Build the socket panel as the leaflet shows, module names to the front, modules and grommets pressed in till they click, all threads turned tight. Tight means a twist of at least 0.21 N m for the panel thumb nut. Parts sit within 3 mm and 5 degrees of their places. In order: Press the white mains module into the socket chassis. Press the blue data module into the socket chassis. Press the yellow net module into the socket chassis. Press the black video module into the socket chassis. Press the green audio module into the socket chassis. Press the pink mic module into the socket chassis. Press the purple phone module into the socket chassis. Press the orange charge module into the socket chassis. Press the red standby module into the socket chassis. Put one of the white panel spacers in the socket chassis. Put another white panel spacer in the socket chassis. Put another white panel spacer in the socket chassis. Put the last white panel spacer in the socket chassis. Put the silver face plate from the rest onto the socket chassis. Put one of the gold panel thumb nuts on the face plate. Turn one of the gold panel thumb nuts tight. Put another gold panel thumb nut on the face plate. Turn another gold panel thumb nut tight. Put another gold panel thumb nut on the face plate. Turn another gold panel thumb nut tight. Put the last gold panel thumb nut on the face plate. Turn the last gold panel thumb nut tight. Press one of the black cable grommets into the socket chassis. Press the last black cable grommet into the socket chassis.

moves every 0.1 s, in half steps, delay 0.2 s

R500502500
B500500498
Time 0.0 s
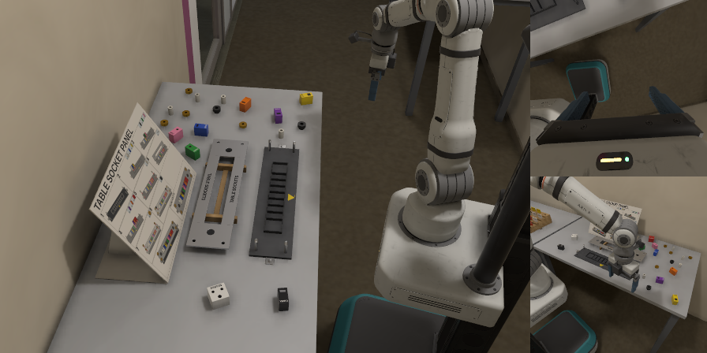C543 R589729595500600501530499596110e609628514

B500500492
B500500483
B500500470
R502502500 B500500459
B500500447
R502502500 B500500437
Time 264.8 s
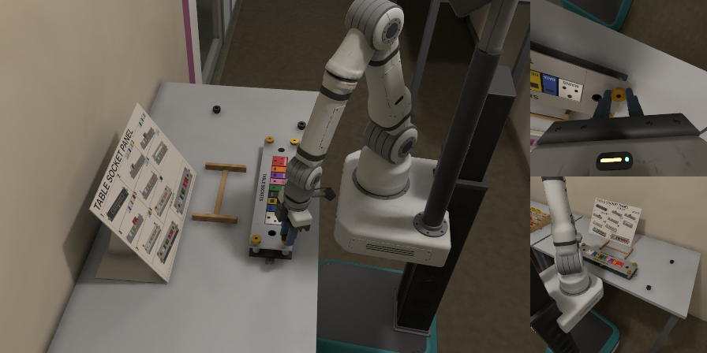C543 R519772477486599495535500406027e560632506

hold
R500502500
hold
hold
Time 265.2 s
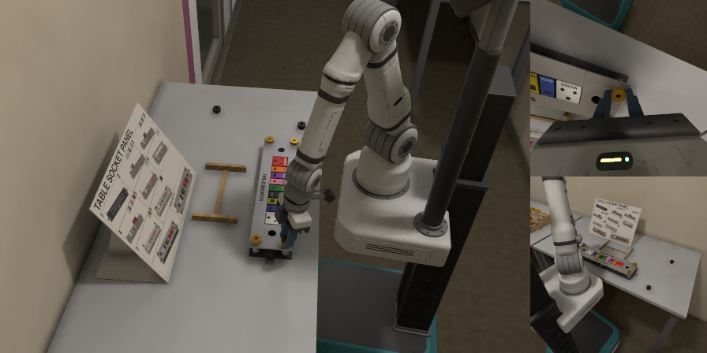C543 R519773477486599495535500406027e559632506

hold
hold
hold
R500502500500500500514
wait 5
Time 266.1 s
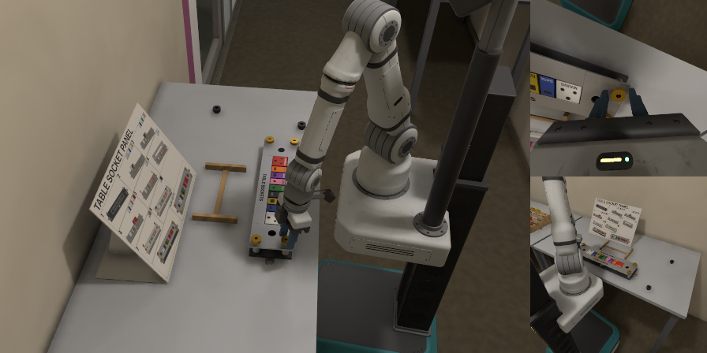C543 R519773477486599495535500406041e559632506

R500502500500500498500
R498504502503498494500
R498504500503498488500
R500504500506498487500
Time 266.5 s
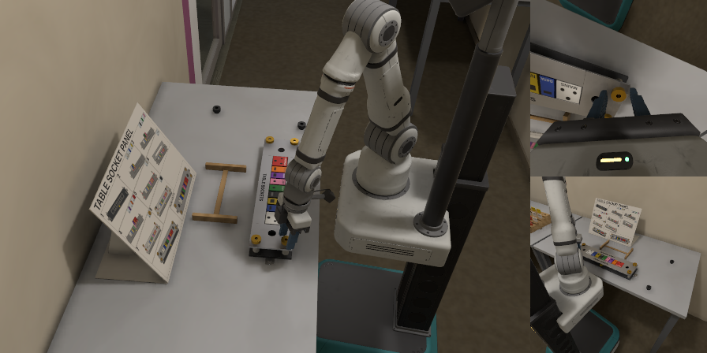C543 R519773477488599495535500406041e559632505

R500502500506498487500
R502504500505494489500
R500504500503494490500
hold
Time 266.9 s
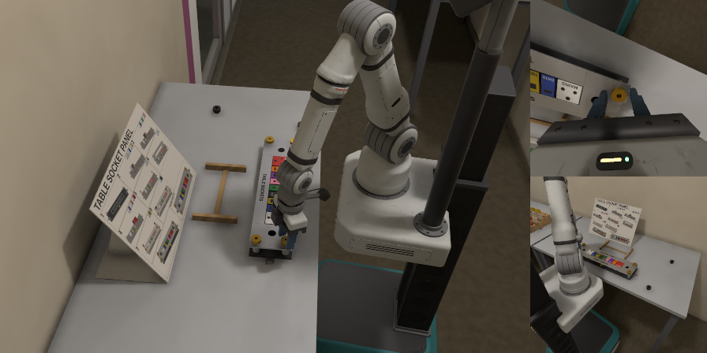C543 R519773477497600499537500407041e556633504

hold
hold
R500502498500500500481
hold
hold
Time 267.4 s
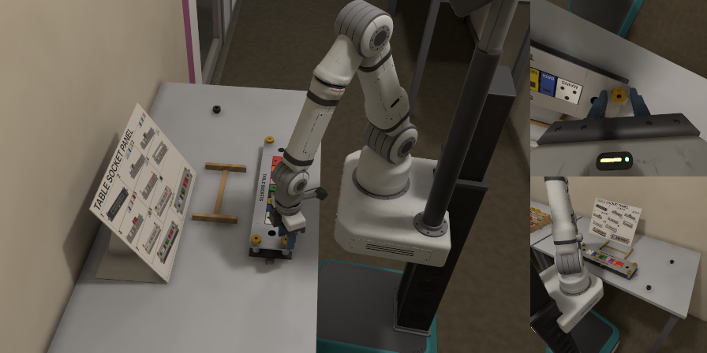C543 R519774477499600499539500408041e555634504

hold
hold
hold
hold
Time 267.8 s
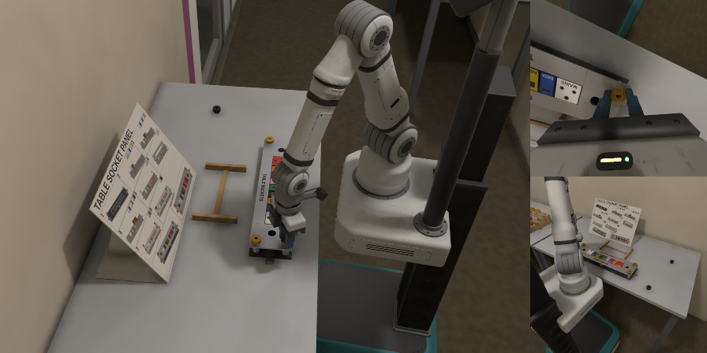C543 R519774477499600499539500408027e555634504

hold
R500502500500548500500
R500502500500598500500
R500502500500624500500
R500502500500626500500
R500502500500626500500
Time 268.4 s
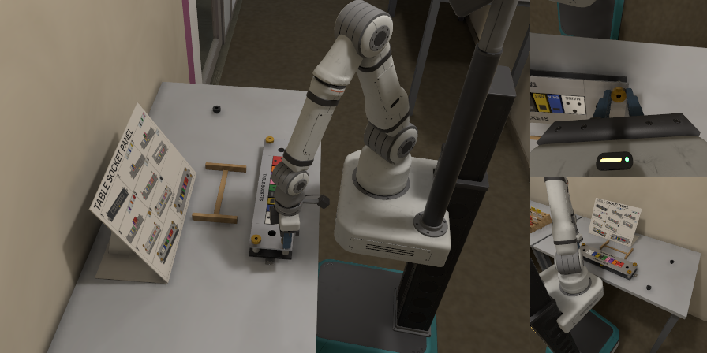C543 R519774477499600500485499401027e555634504

R500502500500626500500
R500502500500626500500
R500502500500626500500
R500502500500626500500
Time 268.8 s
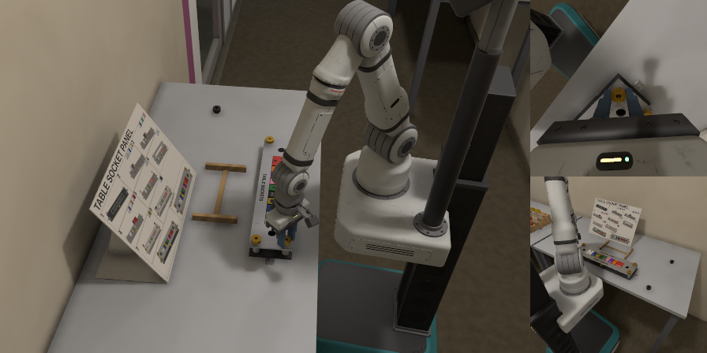C543 R519774477499600500414499449027e555634504

R500502500500626500500
R500502500500626500500
R500502500500626500500
R500502500500626500500
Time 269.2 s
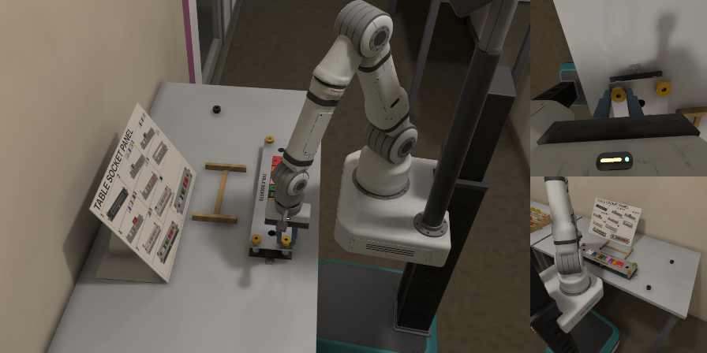C543 R519774477499600500406500535027e555634504

R500502500500628500500
R500502500500628500500
R500502500500626500500
R500502500500626500500
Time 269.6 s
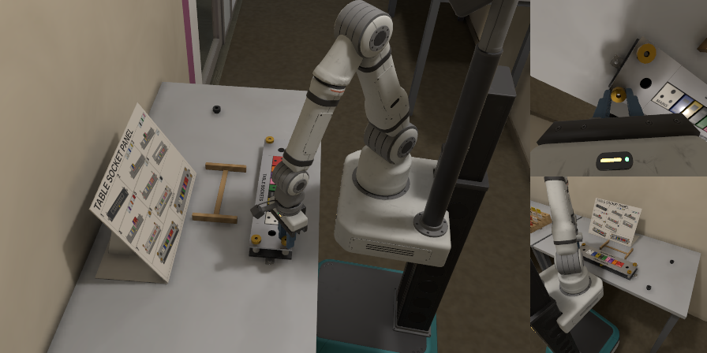C543 R519774477500600499469500595027e555634504

R500502500500626500500
R500502500500626500500
R500502500500626500500
R500502500500626500500
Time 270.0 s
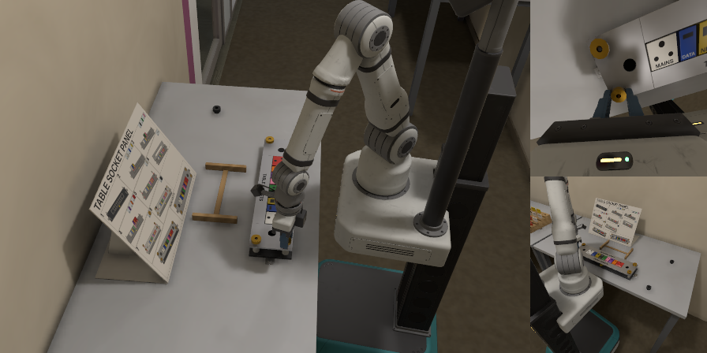C543 R519774477499600499554501584027e555634504

R500502500500626500500
R500502502500626500500
R500502502500626500500
R500502502500626500500
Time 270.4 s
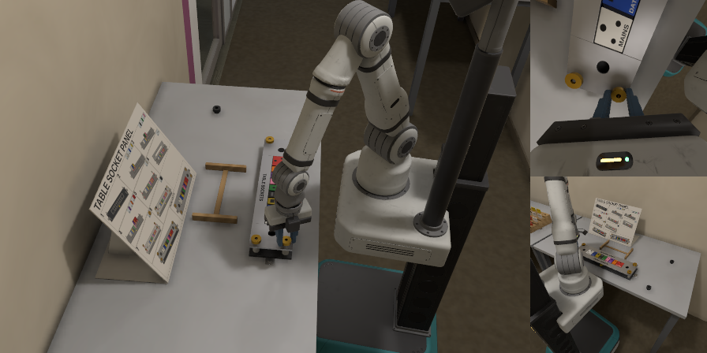C543 R519774477499600499599501510027e555634504

R500502502500610500510
R500502502500528500507
R500502500500436500500
R500502500500384500500
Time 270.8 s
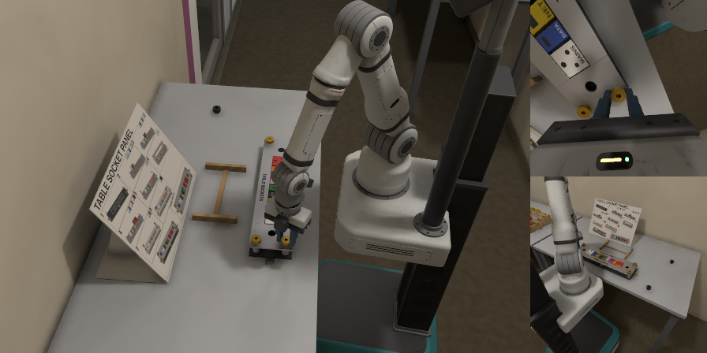C543 R519774477499600499586500449027e555634504

R500502502500374500500
R500502502500374500500
R500502500500374500500
R500502500500374500500
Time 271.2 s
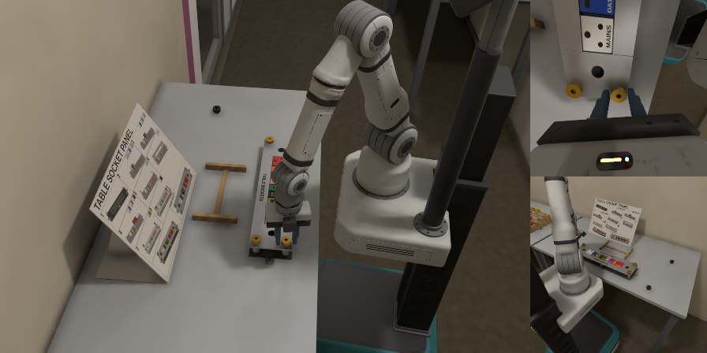C543 R519774477499600499595501530034e555634504

R500502500500374500500
R500502500500374500500
R500502500500374500500
R500502500500374500500
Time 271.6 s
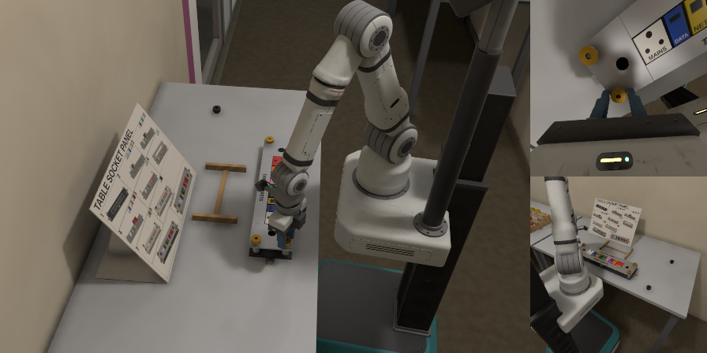C543 R519774477499600499536501593034e555634504

R500502500500374500500
R500502500500374500500
R500502500500374500500
R500502500500374500500
